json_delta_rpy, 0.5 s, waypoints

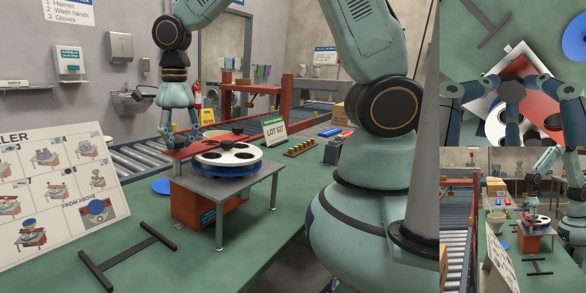R 427 114 244, 0 0 -100, 3 -100 0, 33, tips 0 -25 146, 21 12 146, -20 11 147. Base. Camera 59 625 426, 41 -86 -30, -90 -44 2

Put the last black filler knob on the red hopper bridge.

{"arm": {"position": {"x": 1.7, "y": 0.5, "z": 0.0}, "rotation": {"roll": 0.1, "pitch": -0.2, "yaw": 1.0}, "grip": 0.45, "thumb": {"thumb_x": 0.0, "thumb_y": -13.8, "thumb_z": -0.1}, "index": {"index_x": 14.0, "index_y": 7.1, "index_z": -0.1}, "middle": {"middle_x": -15.3, "middle_y": 9.6, "middle_z": -0.8}}}
